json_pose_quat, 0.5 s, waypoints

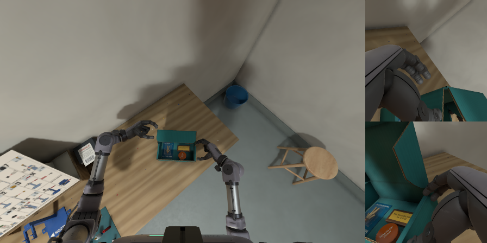R 332 -92 76, 3 75 -66, 100 3 7, 77, tips 15 1 125, 25 94 126, 5 93 125, -11 40 66, -27 38 60. L 416 155 190, -22 -95 -21, -95 16 28, 53, tips 15 -13 124, 24 -81 125, 5 -81 125, -11 -40 66, -27 -38 59. Base. Head 0 69. Camera 216 0 851, 36 0 -93, 0 -100 0
{"right": {"position": [0.332, -0.092, 0.076], "rotation": [0.270, -0.623, -0.666, -0.309], "gripper": 0.077, "thumb": [0.015, 0.001, 0.125], "index": [0.025, 0.094, 0.126], "middle": [0.005, 0.093, 0.125], "ring": [-0.011, 0.040, 0.066], "little": [-0.027, 0.038, 0.060]}, "left": {"position": [0.416, 0.155, 0.190], "rotation": [0.545, 0.568, -0.531, 0.315], "gripper": 0.053, "thumb": [0.015, -0.013, 0.124], "index": [0.024, -0.081, 0.125], "middle": [0.005, -0.081, 0.125], "ring": [-0.011, -0.040, 0.066], "little": [-0.027, -0.038, 0.059]}, "base": [0.000, 0.000, 0.000], "head": [0.001, 1.202]}

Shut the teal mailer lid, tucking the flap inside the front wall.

{"right": {"position": [0.328, -0.092, 0.071], "rotation": [0.277, -0.626, -0.666, -0.299], "gripper": 0.063, "thumb": [0.015, 0.001, 0.124], "index": [0.024, 0.083, 0.126]}, "left": {"position": [0.416, 0.147, 0.212], "rotation": [0.554, 0.622, -0.536, 0.140], "gripper": 0.058, "thumb": [0.015, -0.011, 0.124], "index": [0.024, -0.084, 0.125], "middle": [0.005, -0.083, 0.125], "little": [-0.027, -0.038, 0.060]}, "head": [0.000, 1.201]}
